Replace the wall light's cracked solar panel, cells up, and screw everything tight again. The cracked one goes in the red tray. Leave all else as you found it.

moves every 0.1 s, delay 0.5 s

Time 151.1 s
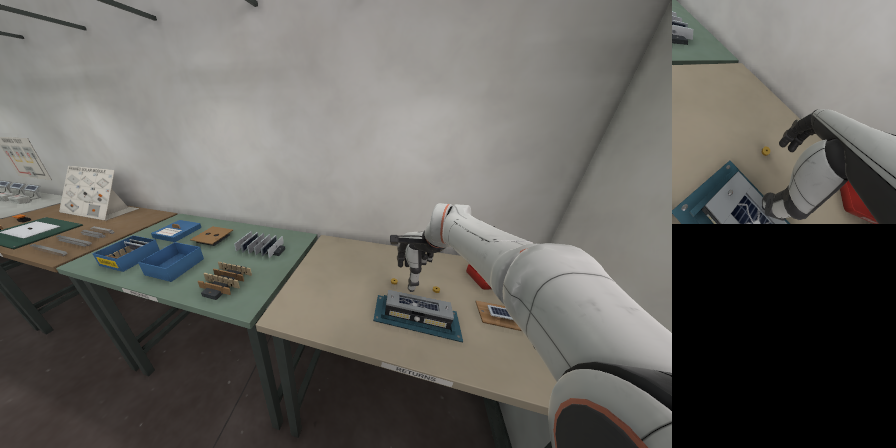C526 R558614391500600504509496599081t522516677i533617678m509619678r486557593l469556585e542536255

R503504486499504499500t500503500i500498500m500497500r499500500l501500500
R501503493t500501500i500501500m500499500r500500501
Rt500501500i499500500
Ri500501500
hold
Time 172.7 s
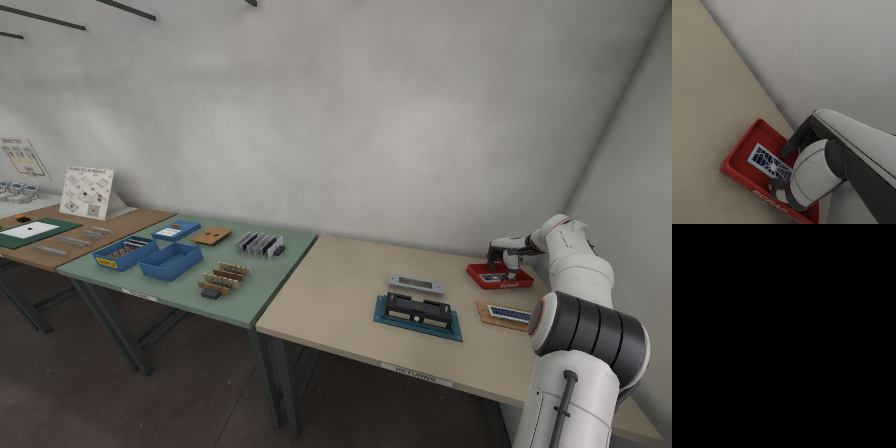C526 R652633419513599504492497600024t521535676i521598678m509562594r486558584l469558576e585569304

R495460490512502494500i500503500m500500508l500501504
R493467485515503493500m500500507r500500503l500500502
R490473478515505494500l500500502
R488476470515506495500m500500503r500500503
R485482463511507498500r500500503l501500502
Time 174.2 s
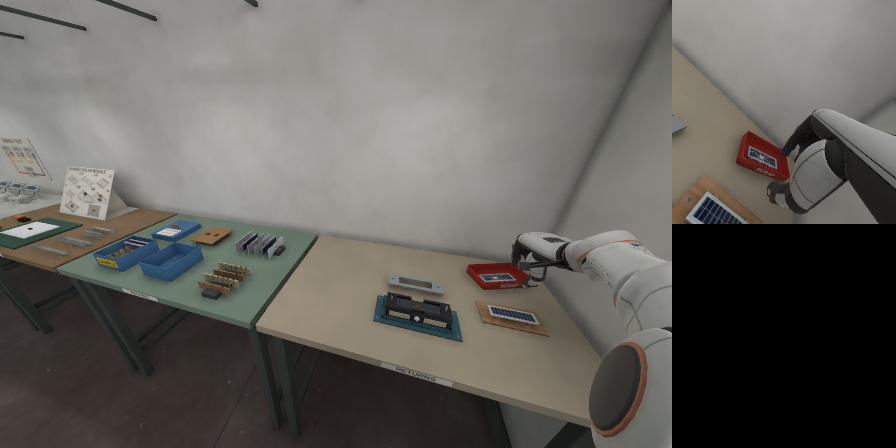C526 R637607383519595525520471594032t521529676i521604678m509562605r486557594l469556583e552538262

R498526497496500502500
R499515499
hold
hold
R499499499
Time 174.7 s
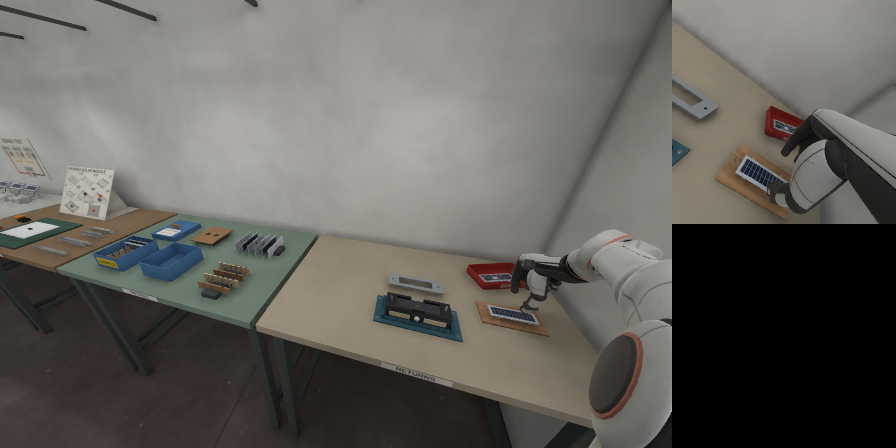C526 R634623373502600504528496596032t521529676i521604678m509562605r486557594l470555585e557539267

hold
hold
hold
hold
hold
R500500500
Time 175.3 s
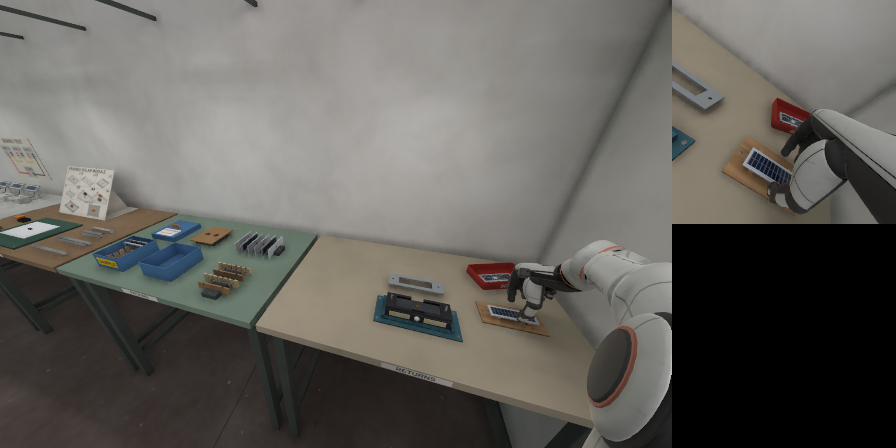C526 R633627373502600503528497596032t521529676i521604678m509562605r486557594l470555585e558539268

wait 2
R500499499
hold
Ri500501500
R499500499t500504500i500497500m500500499r500500499l500500499
R499501499t501501500i500499500m499500500r499500500l500501500
R499503499t500503500i500497500m500500499
R499504499t500499500i500501500m500500501r500500501l500500501
R500504499t500499500
R500504500
R500504500
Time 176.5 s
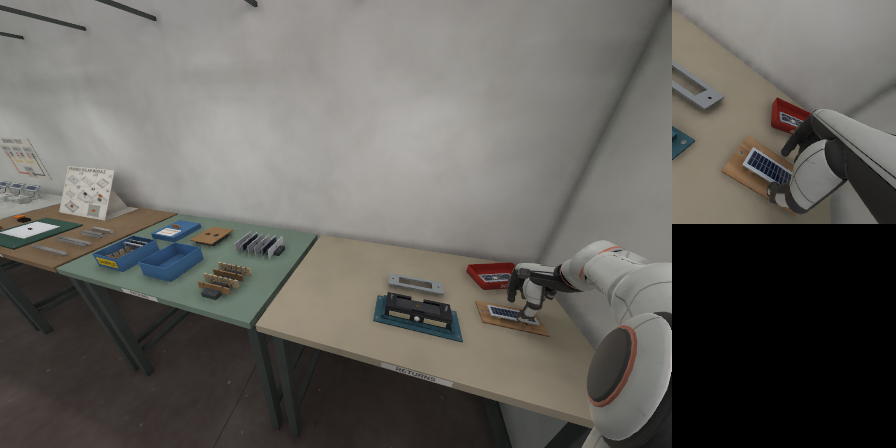C526 R633627373502600503528497596030t521531676i522603678m509562605r486557593l470555584e558539268

R499504500
R499504499
R500504499
R500504499
R500505499
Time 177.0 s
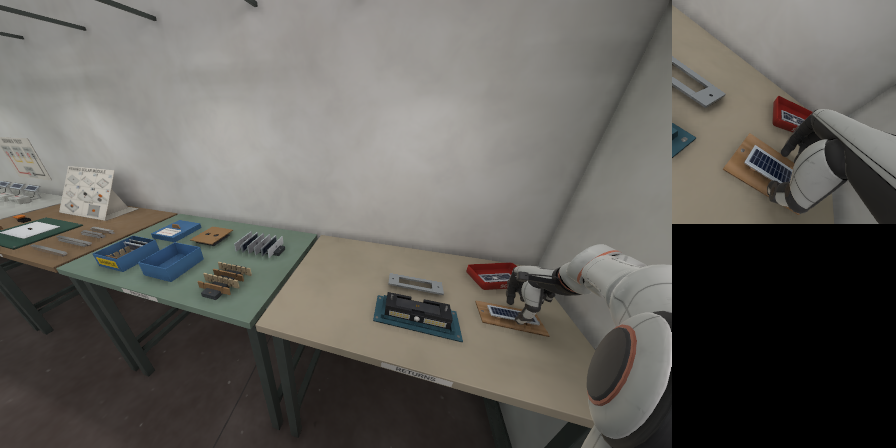C526 R633630373502600502528497596031t521530676i522603678m509561606r486557594l469555585e558540268

R500505499
R500504500
R499504500
R500499499
R499499499
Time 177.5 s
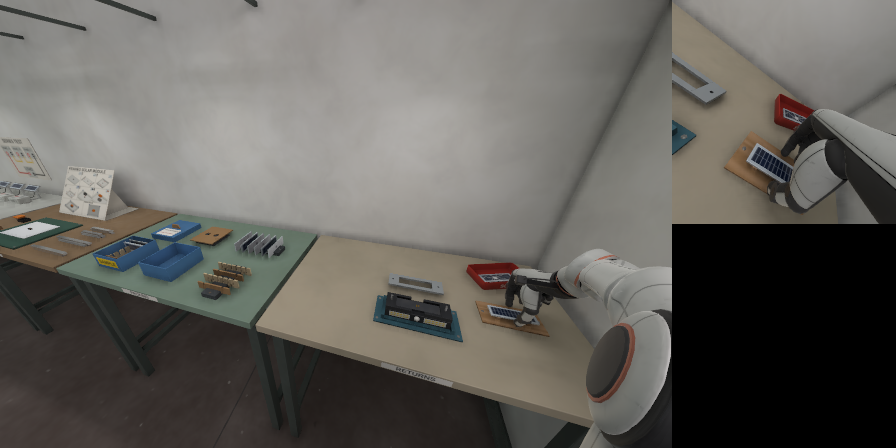C526 R633633373502600503528497596031t521530676i522603678m509561606r486557594l469555585e559540269

hold
hold
hold
hold
hold
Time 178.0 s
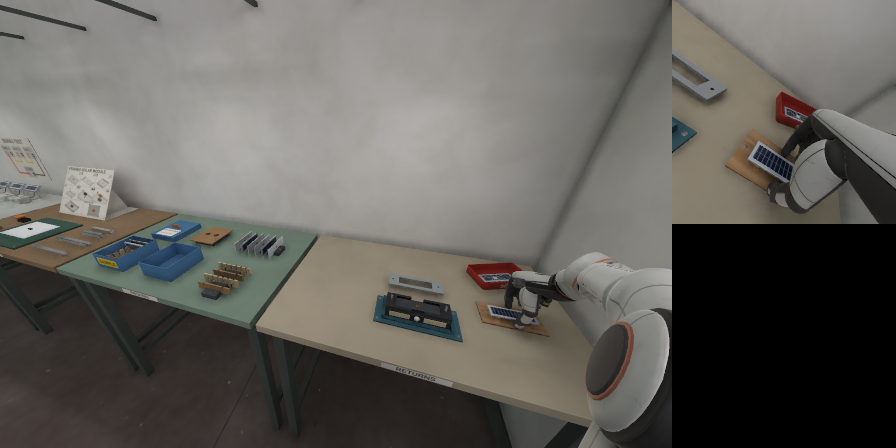C526 R634634373502600502528497596031t521530676i522603678m509561606r486557594l469555585e559540269

Rt500502500i499498500
Rt500505500i499496500
Ri500496500
R500499500i500495500
Rt500505500i500495500
Rt500504500i500495500
Ri500495500
Rt500504500i500499500
Rt500502499i500497499m500500499r500500499l501500499
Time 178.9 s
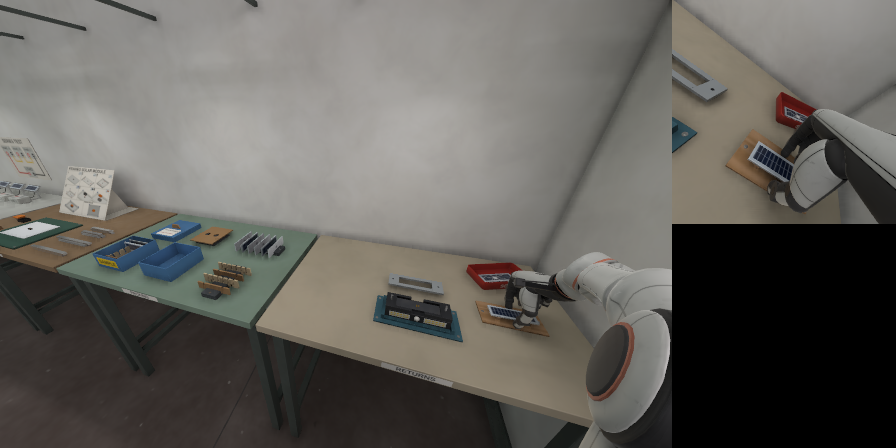C526 R633634373502600502528497596025t521534676i521600678m509561606r486557594l469555585e559540269

Rt501506499i501494499m500500497r500501497l501500497
Rt501508498i501490498m500499495r500500496l501501496
Rt501509498r500500496
Rt501510498i501490498m500500495r500500496l501501496
Rm500500495r500500496
Rr500500496l501501497
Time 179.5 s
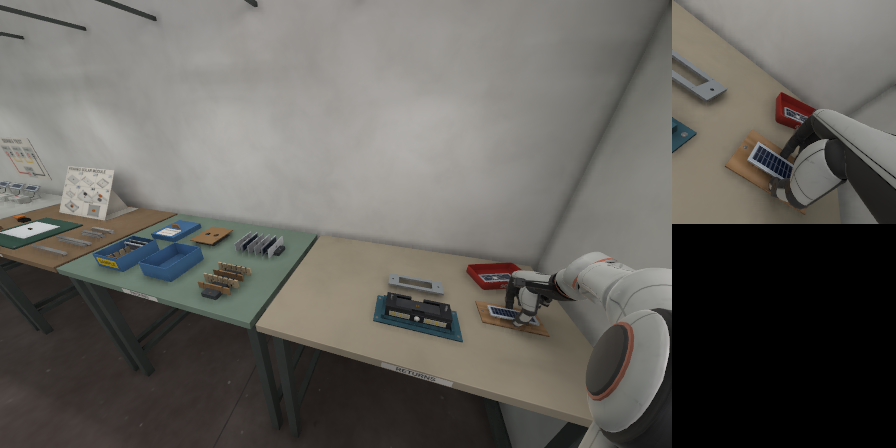C526 R633634373502600502528497596020t521537676i522596678m509562605r486557593l470556584e559540269

Rm500500496r500501496l500501497
Rm500500496r500501496l500501497
R499498499
R499490499m500501496r499501496l500501497
R499480500
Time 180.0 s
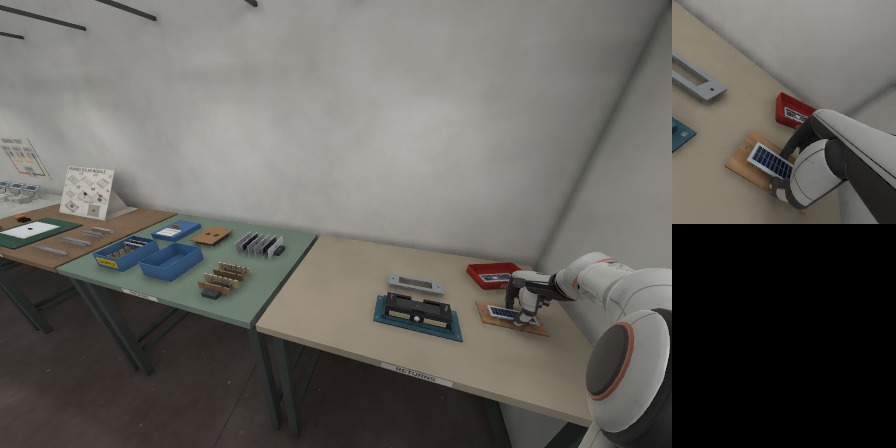C526 R633634373502600503528497596019t521537676i522595678m509561597r486557587l470557578e559540269

R495468500
R488462499m500502498r500502498l500501499
R475461500
R463467501
R454477501
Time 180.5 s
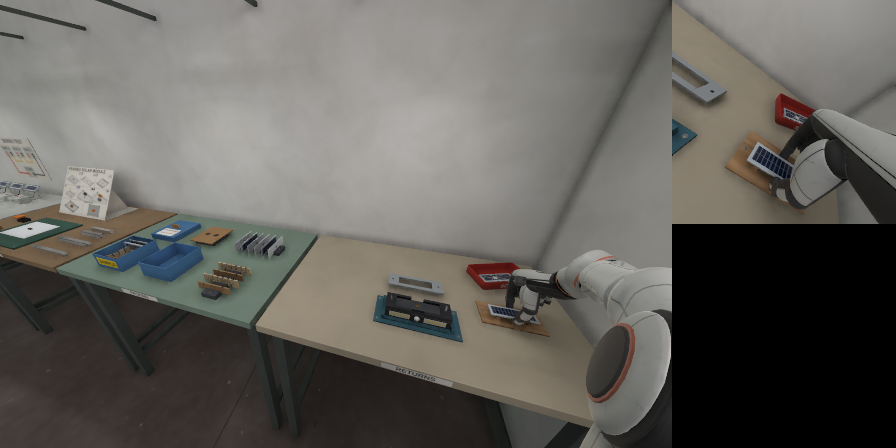C526 R633630373502600503528497596020t521537676i522595678m509562591r486558581l469559574e558539268

R450487501
R448494501
R447497501
R447499501
R446499501500500501500
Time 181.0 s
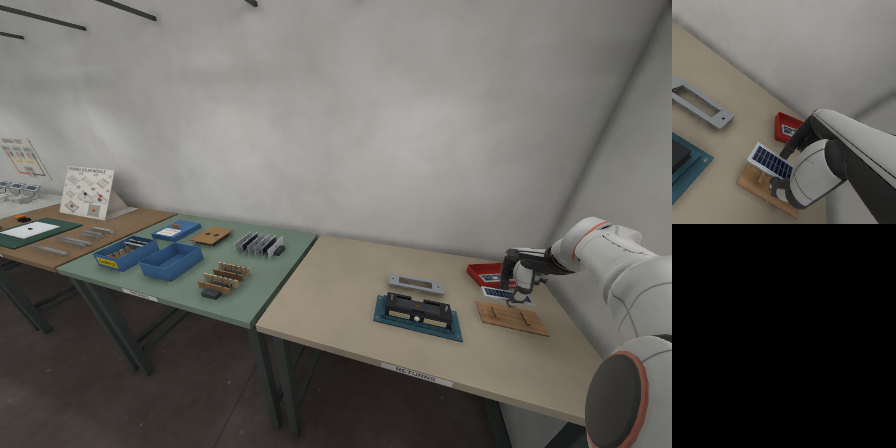C526 R615612373502600503528497596021t521537676i522595678m509564589r486560580l469560573e548537259

R447499501
R447500501
R448502501
R451506501
R464516501
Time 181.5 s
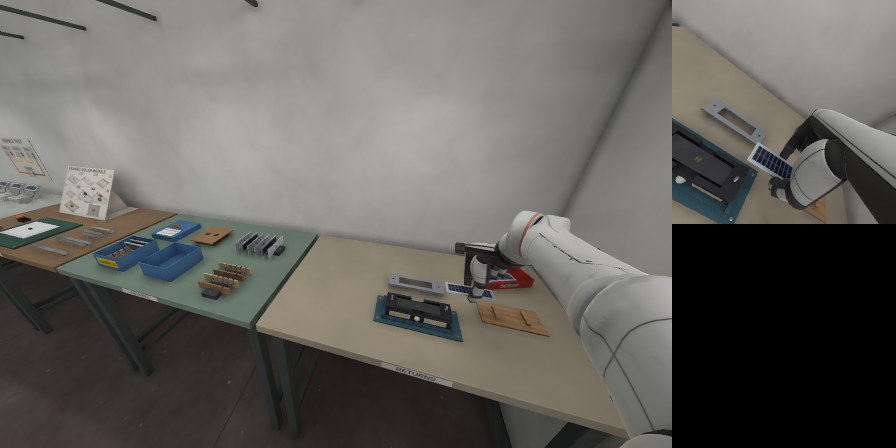C526 R587611374503600503529496596021t521537676i522595678m509564589r486560580l469560573e539536247

R478526501
R491525500
R498518500
R500510499
hold
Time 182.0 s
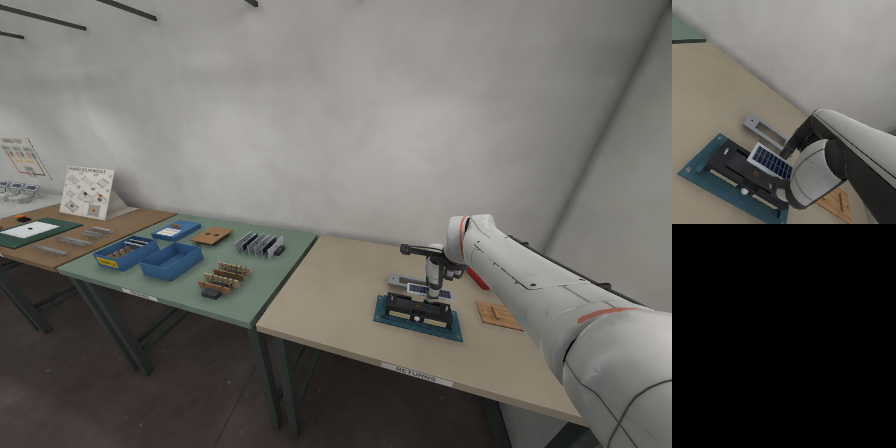C526 R563616375503600503529497596021t521537676i522595678m509564589r486560580l469560573e540537240

hold
hold
hold
hold
hold
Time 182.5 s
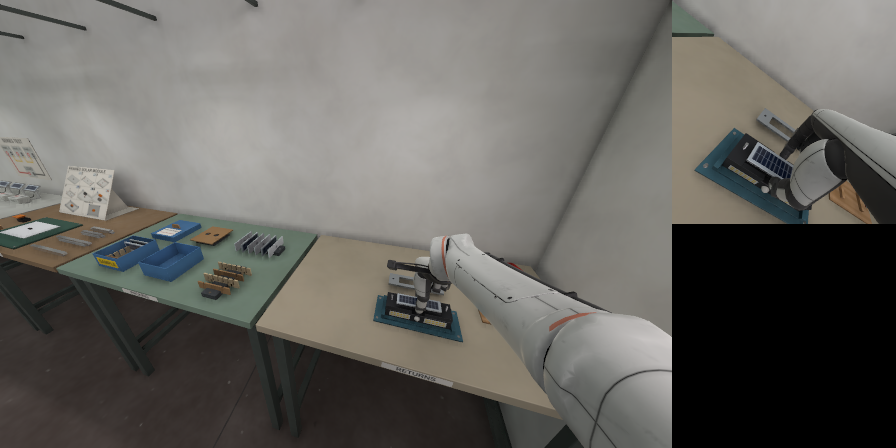C526 R561623375502600503528497596021t521537676i522595678m509564589r486560580l469560573e540537241

R501499500
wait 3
R501500500
R501501500
R501502500
R500503500
R500504499
R500504499
R501504499
